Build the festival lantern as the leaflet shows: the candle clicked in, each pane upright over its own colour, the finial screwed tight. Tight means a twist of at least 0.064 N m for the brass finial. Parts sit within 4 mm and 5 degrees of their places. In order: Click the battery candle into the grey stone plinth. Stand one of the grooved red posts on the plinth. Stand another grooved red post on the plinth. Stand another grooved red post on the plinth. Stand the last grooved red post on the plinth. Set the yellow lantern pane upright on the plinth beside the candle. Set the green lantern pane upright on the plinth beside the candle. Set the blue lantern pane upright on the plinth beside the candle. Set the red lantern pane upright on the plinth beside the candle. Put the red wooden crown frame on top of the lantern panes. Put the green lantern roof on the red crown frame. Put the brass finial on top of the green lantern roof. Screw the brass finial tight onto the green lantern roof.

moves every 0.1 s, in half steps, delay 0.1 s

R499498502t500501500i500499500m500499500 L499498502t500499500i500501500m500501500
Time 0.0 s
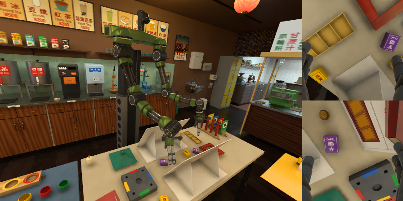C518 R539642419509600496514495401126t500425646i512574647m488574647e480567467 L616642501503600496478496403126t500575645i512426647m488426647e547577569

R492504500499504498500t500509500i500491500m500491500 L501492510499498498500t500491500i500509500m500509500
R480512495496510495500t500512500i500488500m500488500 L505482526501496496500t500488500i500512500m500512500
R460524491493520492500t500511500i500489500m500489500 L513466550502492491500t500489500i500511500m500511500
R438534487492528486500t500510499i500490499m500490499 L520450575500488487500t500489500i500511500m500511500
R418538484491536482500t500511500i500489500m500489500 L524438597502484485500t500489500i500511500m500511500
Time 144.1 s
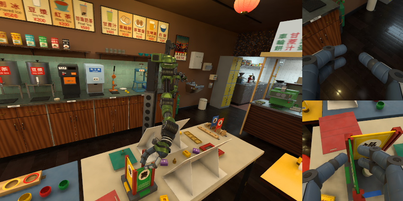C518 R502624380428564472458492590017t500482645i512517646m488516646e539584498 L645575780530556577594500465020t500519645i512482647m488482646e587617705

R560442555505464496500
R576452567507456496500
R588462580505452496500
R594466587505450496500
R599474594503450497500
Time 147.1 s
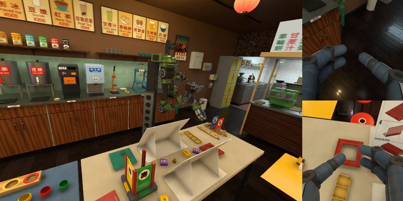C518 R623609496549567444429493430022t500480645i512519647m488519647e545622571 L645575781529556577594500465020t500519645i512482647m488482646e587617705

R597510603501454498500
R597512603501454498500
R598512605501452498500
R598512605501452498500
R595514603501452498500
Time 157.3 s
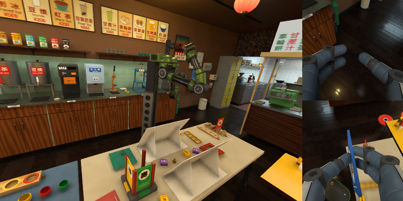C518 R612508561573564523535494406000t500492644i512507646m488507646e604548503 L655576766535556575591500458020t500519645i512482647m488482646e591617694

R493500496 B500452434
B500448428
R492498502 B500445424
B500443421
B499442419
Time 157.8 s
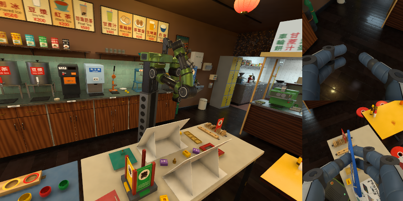C518 R584508520577564505511494401000t500492644i512507646m488507646e563548467 L676576708552556564578500437020t500519645i512482647m488482646e596617655

B499442420
B500444422
B500447427
B500451433
B500457440
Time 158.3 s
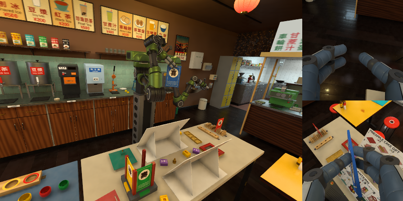C518 R539508483575564483482494402000t500492644i512507646m488507646e505547438 L681575637569556547556500417020t500519645i512482647m488482646e591617609

B501464449
B501471459
B501478470
B500487481
hold
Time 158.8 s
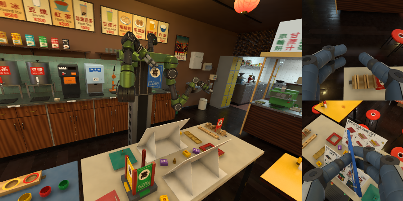C518 R507508467571564470466495406000t500492644i512507646m488507646e467547430 L674575594576556534541500409020t500519645i512482647m488482646e581617583

hold
hold
hold
hold
hold
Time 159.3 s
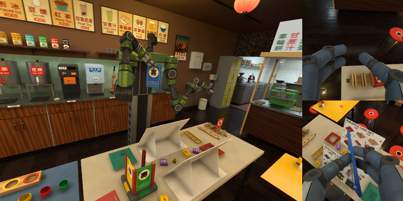C518 R507508468570564469464494407000t500492644i512507646m488507646e464548430 L675576592576556533540500408020t500519645i512482647m488482646e580617581

hold
hold
hold
R500498500
R495498485501502498500
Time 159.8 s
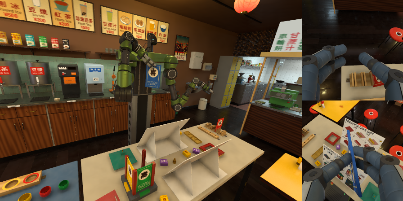C518 R506508467570564469464494407000t500492644i512507646m488507646e464548429 L674575592576556533540500408020t500519645i512482647m488482646e580617581

R491502461505506494500
R488512431507512488500
R487524408509518481500
R492542394508524477500
R497558390505528476500
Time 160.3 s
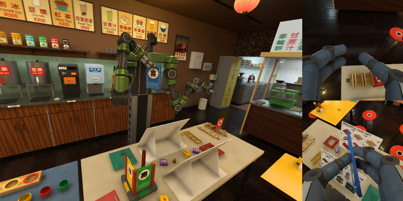C518 R505510457572561468459500409000t500492644i512507646m488507646e459556431 L674575592576556533540500408020t500519645i512482647m488482646e580617581

R504574394503532476500
R512582399502532479500
R516590406501532483500
R520596411499532490500t500525486i500476486m500477487
R519602417499532496500
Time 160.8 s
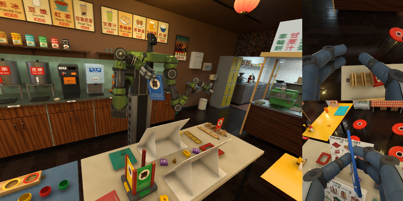C518 R507524435573551455442511419000t500492644i512507646m488507646e455583445 L674575592576556533540500408020t500519645i512482647m488482646e580617581

R519604422498532501500
R516608427498532507500
R513610430498532513500
R508614435499532519500
R502616437500530523500
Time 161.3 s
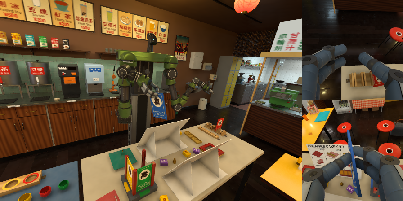C518 R511546417561551439426510434000t500492644i512507646m488507646e461602463 L674575592576556533540500408020t500519645i512482647m488482646e580617581

R493616440501528525500
R485616442502528527500
R480614447503526524500
R478610454504526522500
R480600466503520516500
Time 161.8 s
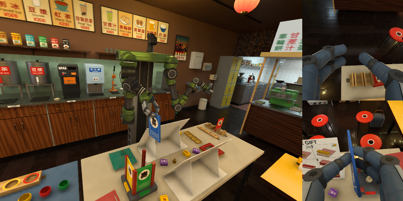C518 R509570404538560430413497450000t500492644i512507646m488507646e464611477 L674575592576556533540500408020t500519645i512482647m488482646e580617581

R485590477501514510500
R491574490500508506500
R495560497
R496538501
hold
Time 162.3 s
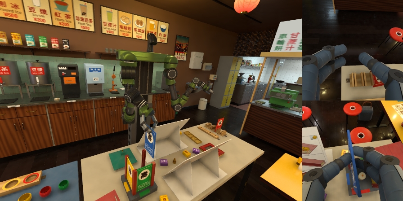C518 R506589399526564427409490459000t500492644i512507646m488507646e462616488 L674575592576556533540500408020t500519645i512482647m488482646e580617581

hold
R498500501
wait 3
R499500502
R499502502
R499506502
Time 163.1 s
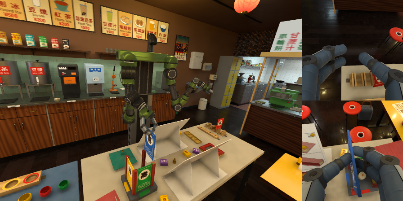C518 R506592399526564427409490459000t500492644i512507646m488507646e462616490 L674575592576556533540500408020t500519645i512482647m488482646e580617581

R497510503
R497510503
R496510501
R498512501
R498514501
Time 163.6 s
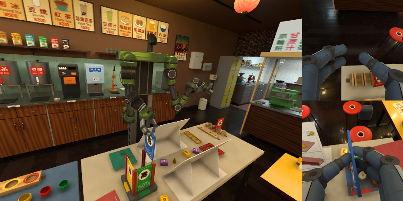C518 R506593399526564427409490459000t500492644i512507646m488507646e462617492 L674575592576556533540500408020t500519645i512482647m488482646e580617581

hold
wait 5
R498500501
hold
hold
R496516501
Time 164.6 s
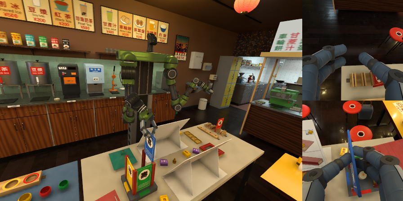C518 R507596399526564427409490459000t500492644i512507646m488507646e461618493 L674575592576556533540500408020t500519645i512482647m488482646e580617581

R496536501
R496564501
R496584501
R496598501501500498500
R496604501
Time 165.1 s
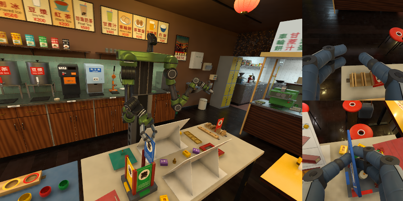C518 R506604399526564427409490459000t500492644i512507646m488507646e460619499 L674576592576556533540500408020t500519645i512482647m488482646e580617581

R496606501
R496604501
R496592501
R496576501
R497558503
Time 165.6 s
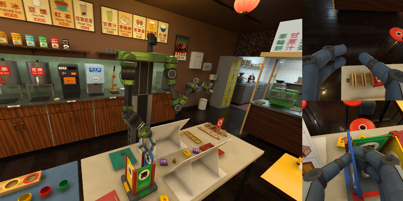C518 R506626398526564428409491459000t500492644i512507646m488507646e457621509 L674575592576556533540500408020t500519645i512482647m488482646e580617581

R499540502
R498524501
hold
hold
hold
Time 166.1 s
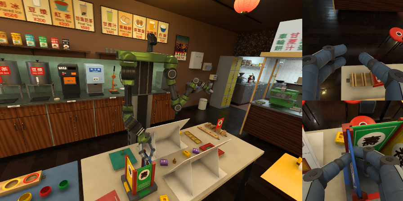C518 R506634398526564428409491459000t500492644i512507646m488507646e457622512 L674575592576556533540500408020t500519645i512482647m488482646e580617581

hold
Rt500513494i500487494m500488494 L511508495501500502500t500501500i500499500m500499500
Rt500499500i500499500m500499500 L526520490499498504500
Rt500499500i500501500m500501500 L546540478498496509500
R498502501t500498500i500503500m500503500 L559556466497494511500
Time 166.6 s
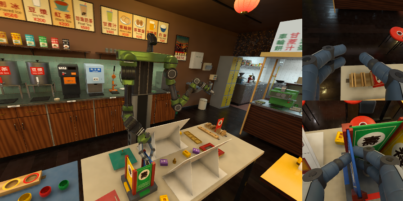C518 R506634399527564427409491459000t500490645i512507646m488507646e457622512 L677578591575557533540500409021t500520645i512481647m488481646e580617581

Rt500497500i500504500m500504500 L563572452497492511500
R498498501t500493500i500509500m500508500 L562582442498490513500
R496478501t500492500 L554588434498490513500
R497454503t500495500m500506500 L546590430498488513500
R494426502 L539592426497488511500
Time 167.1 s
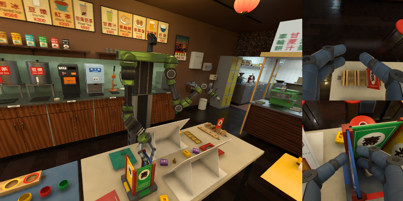C518 R506633398526564428409491459016t500483645i512516646m488515646e457622512 L690594580567565537546503411022t500520645i512481647m488481646e582617576

R490408503500502500500t500499501 L534594423497488511500
R473412502499508498500i500501500 L531596422497488511500
R455428503499516498500 L530596424497486511500
R424442504499526498500 L526590432497488511500
R399444505499534496500 L519582444497488511500
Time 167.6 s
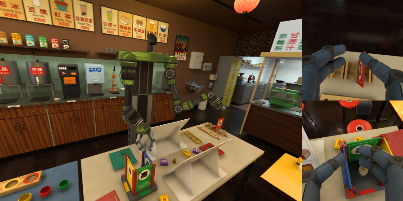C518 R501617399523564426407492464020t500481646i512518646m488517646e457621508 L697614565557571542554506416022t500520645i512481647m488481646e582617570

R379448506497538497500 L512568461
R367452508497540497500 L506552477
R363456509498540499500 L502532491498498501500
R360458508499540498500
R360462508499540498500
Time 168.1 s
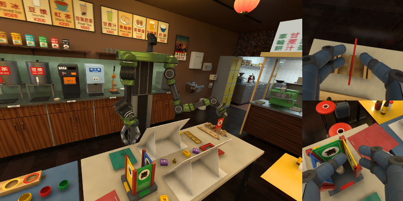C518 R476607399504562422401494490020t500481646i512518646m488518646e455621511 L700626558552574543558507419022t500520645i512481647m488481646e583616567

R359464508499538498500
R359464510498538501500
R360464512498540501500
R360464512498540501500
R360464514498540499500
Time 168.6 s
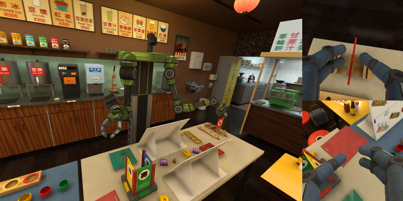C518 R447599401483562423402495518020t500481646i512518646m488518646e452621510 L700627558551574543558507419022t500520645i512481647m488481646e583616567

R359464516498540499500
R359464518498540499500
R360462520498540501500
R363462522498540501500
R364460527498540501500
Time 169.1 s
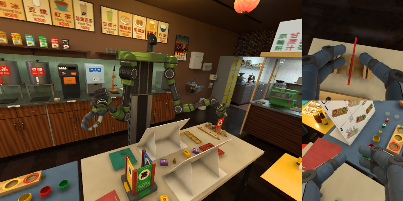C518 R417592404463561430410497544020t500481646i512518646m488518646e447620505 L700627558551574543558507419022t500520645i512481647m488481646e583616567

R366458533498540499500
R369456543496542501500
R375452551494542502500
R390448564493542504500
R405448574493540504500
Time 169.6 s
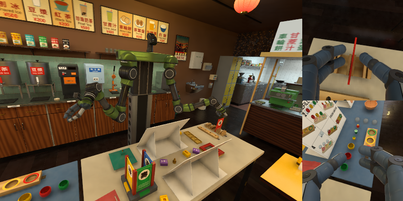C518 R390583412445559442427498568020t500481646i512518646m488518646e439618499 L700627558552574543558507419022t500520645i512481647m488481646e583616567

R429454571493534504500
R452464558495526504500
R473478537496516501500
hold
R496496507500504500500
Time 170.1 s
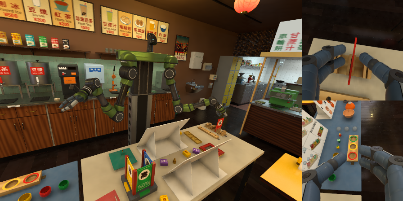C518 R377575424433556451441500581020t500481646i512518646m488518646e434617499 L700627558552574543558507419022t500520645i512481647m488481646e583616567

hold
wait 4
L498500501
hold
hold
L499512502501500502500
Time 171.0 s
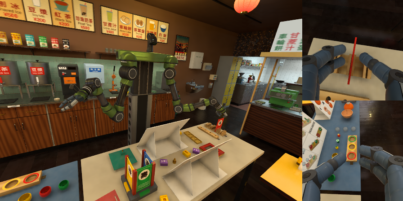C518 R377575424432556452442500582020t500481646i512518646m488518646e434617498 L700627558552574543558507419022t500520645i512481647m488481646e583616567

L501526502
L504546505
L506556507t500496500i500505500m500503500
L506554507502502499500t500495500m500504500
L504544505t500495500i500505500m500504500
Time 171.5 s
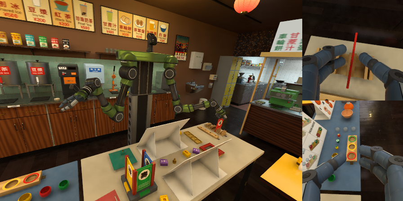C518 R377575424432556452442500582020t500481646i512518646m488518646e434617498 L700634558551574543558508419019t500518645i512483647m488482646e582616568

L501526504t500495500i500506500m500504500
Lt500495500i500505500m500504500
Lt500495500i500506500m500504500
Lt500495500i500506500m500504500
Lt500495500i500506500m500504500
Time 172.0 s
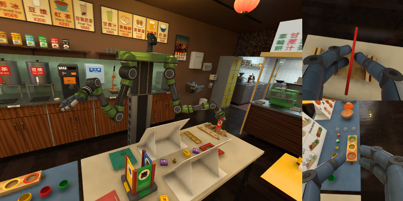C518 R377575424432556452442500582020t500481646i512518646m488518646e434617498 L701639559551574544557508419004t500511645i512491647m488488646e580617568

Lt500500499i500501499m500504500
Lt500501500m500505500
Lt500493497i500507497m500503498
Lt500481491i500515494m500511495
Lt500471483i500523489m500518490
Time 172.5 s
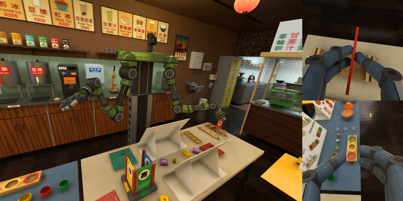C518 R377575424432556452442500582020t500481646i512518646m488518646e434617498 L701639559551574544557508418000t500509645i512493647m488491646e580617568

L499486502t500470480i500525486m500522488
L499472502t500472482i500526486
L500448500
L500434500
L500434500
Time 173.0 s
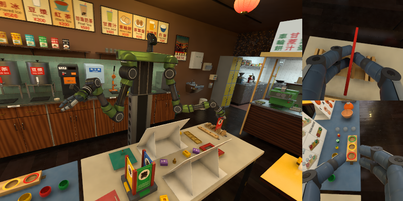C518 R377575424432556452442500582020t500481646i512518646m488518646e434617498 L701634559551574543557508418000t500507644i512493647m488492646e581617568

L499444502
L499464502
hold
hold
hold
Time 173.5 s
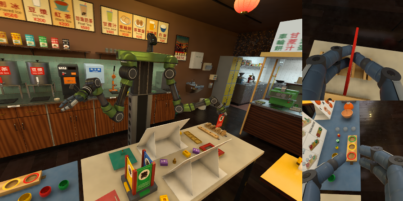C518 R377575424432556452442500582020t500481646i512518646m488518646e434617498 L701626559551574543557508418000t500507644i512493647m488492646e584616567

hold
L493480498500502500500
L486460489500506500500
L468444468500518500500
L446440445500528500500
L426442426500538500500
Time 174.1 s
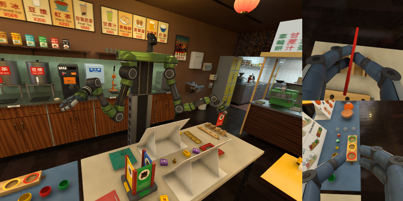C518 R377575424432556452442500582020t500481646i512518646m488518646e434617498 L698619556554574541553508415000t500507644i512493647m488492646e585615567

L414446415500544500500
L406452407500546500500t500473483i500526485
L403458405500546500500
L403462404499546502500
L401464404499544502500
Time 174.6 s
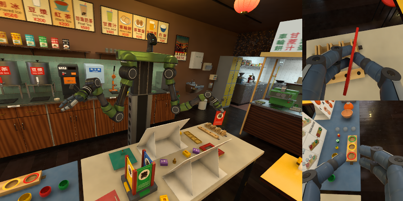C518 R377575424432556452442500582020t500481646i512518646m488518646e434617498 L681609537564573523525508403000t500507644i512493647m488492646e577618566

L401466404499544502500
L399468405500544500500
L398470407500544500500
L396472408501544502500
L396472408499544502500
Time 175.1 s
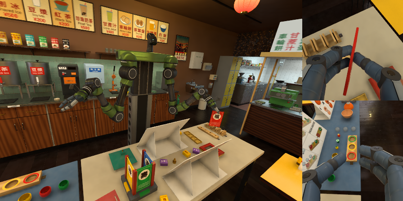C518 R377575424432556452442500582020t500481646i512518646m488518646e434617498 L660602516568573502493509401000t500507644i512493647m488492646e570619564

L396474408499544502500
L394476410499544502500
L392476411499544502500t500473484i500527484
L393476413499544502500
L391476413499544502500
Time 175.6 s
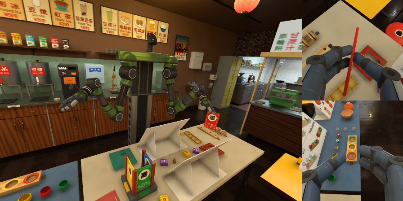C518 R377575424432556452442500582020t500481646i512518646m488518646e434617498 L639597496564574481463508407000t500507644i512493646m488492646e567619561

L392476415499546502500
L390476416499546502500
L388476418498546501500
L388478418498544501500
L387478421499544502500
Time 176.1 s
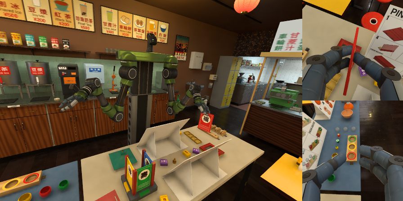C518 R377575424432556452442500582020t500481646i512518646m488518646e434617498 L616592477555574461436508424000t500507645i512493646m488492646e566619555

L387478421499544502500
L385478421499546502500
L386480423499546502500
L384480426499546502500
L385480428499546502500
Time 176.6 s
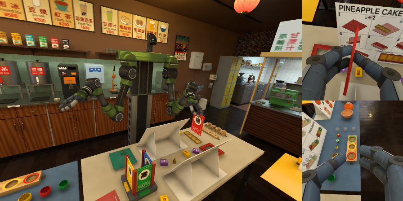C518 R377575424432556452442500582020t500481646i512518646m488518646e434617498 L592588460539574446415507447000t500507645i512493646m488492646e565616546

L383480428498544501500
L383482428499544502500
L382482431499546502500
L382482431499546502500
L380482433498546501500
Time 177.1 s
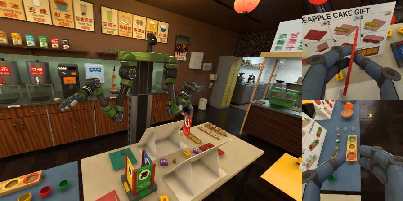C518 R377575424432556452442500582020t500481646i512518646m488518646e434617498 L567585443520574436403506477000t500507645i512493646m488492646e561612534

L378484434498546501500
L379484436497546503500t500474484i500528483
L379486436497546503500
L378486438497546503500
L378488438499548502500
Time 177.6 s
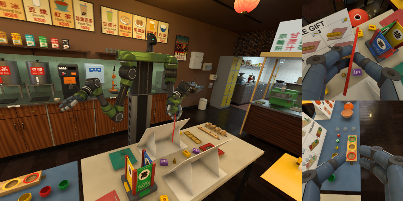C518 R377575424432556452442500582020t500481646i512518646m488518646e434617498 L541582429498574433401505509000t500507645i512494646m488492646e556606522

L376490441499548502500
L376492441498548501500
L379494444498548501500
L382496445498550501500
L389500449499550502500
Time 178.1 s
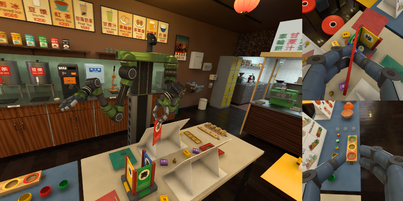C518 R377575424432556452442500582020t500481646i512518646m488518646e434617499 L515581415475573437409505542000t500507645i512494646m488492646e549596510

L395504454499550502500
L403508460499550502500
L413512465498548501500
L430520475500540500500
L445532483500532500500
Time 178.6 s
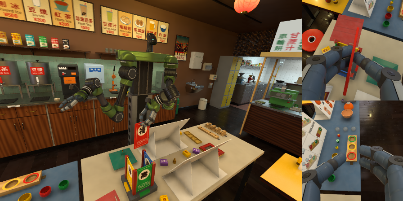C518 R377575424432556452442500582020t500481646i512518646m488518646e434617499 L493583405454573450430505571000t500507645i512494646m488492646e542582499

L466542491500522500500t500474485
L480546497
L494534502
L499518502
hold
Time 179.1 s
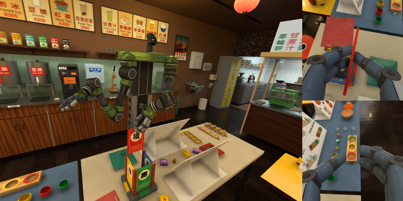C518 R377575424432556452442500582020t500481646i512518646m488518646e434617499 L487591403448573456439505579000t500507645i512494646m488492646e539576495

hold
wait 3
L504496505
hold
hold
hold
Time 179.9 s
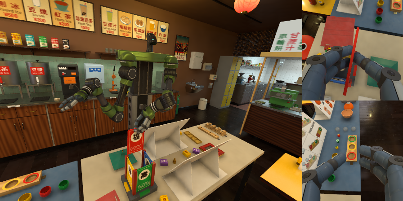C518 R377575424432556452442500582020t500481646i512518646m488518646e434617499 L487591403448573456439505579000t500507645i512494646m488492646e539577496

hold
L502502506501502498500
L502506508
L502506508501500498500
hold
Lt500475486i500529482m500522488
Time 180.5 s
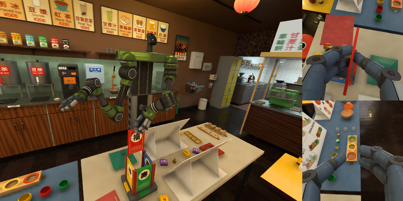C518 R377575424432556452442500582020t500481646i512518646m488518646e434617499 L488592404449574457440505580000t500507645i512494646m488492646e539577496

hold
hold
L501500502
L499500502500498500500
L499502502
L499502504
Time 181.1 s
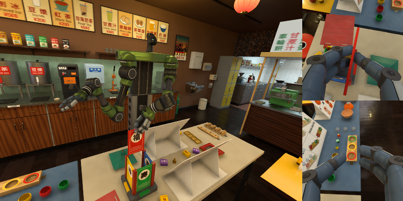C518 R377575424432556452442500582020t500481646i512518646m488518646e434617499 L487593404449574456439505579000t500508645i512494646m488492646e539577496

L501504504
L501506504
L501510504
L501512504
hold
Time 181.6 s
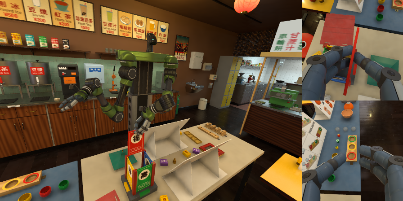C518 R377575424432556452442500582020t500481646i512518646m488518646e434617499 L487594404449574456439505579000t500508645i512494646m488492646e539578496

hold
hold
L501498504
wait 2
L501516504
L501536504
L503564503501500502500
